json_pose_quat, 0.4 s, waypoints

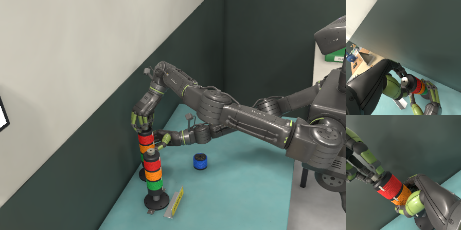R 665 217 937, 34 92 -20, 94 -34 0, 50, tips 15 15 124, 21 78 125, 4 80 125, -12 79 122, -28 88 110. L 664 219 1039, 0 0 -100, -37 -93 0, 34, tips 15 -22 124, 24 -71 125, 7 -71 125, -10 -40 66, -22 -39 60. Base. Camera -76 1110 1798, 48 -70 -53, -85 -53 -6
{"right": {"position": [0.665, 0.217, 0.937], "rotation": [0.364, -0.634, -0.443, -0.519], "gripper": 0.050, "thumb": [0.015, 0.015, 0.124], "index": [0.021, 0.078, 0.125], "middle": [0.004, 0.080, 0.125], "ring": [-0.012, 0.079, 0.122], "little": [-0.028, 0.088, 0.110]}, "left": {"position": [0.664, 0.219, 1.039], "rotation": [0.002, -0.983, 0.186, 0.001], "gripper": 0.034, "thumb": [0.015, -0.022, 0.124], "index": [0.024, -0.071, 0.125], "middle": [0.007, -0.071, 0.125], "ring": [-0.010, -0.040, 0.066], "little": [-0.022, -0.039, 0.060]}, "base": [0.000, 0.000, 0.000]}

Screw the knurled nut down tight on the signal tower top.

{"right": {"position": [0.664, 0.218, 0.937], "rotation": [0.365, -0.635, -0.442, -0.518], "gripper": 0.035, "thumb": [0.017, 0.055, 0.112], "index": [0.020, 0.057, 0.121], "middle": [0.005, 0.066, 0.123], "ring": [-0.012, 0.072, 0.121]}, "left": {"position": [0.664, 0.220, 1.039], "rotation": [0.002, -0.984, 0.179, 0.001], "gripper": 0.033, "index": [0.023, -0.071, 0.125], "little": [-0.021, -0.039, 0.059]}}
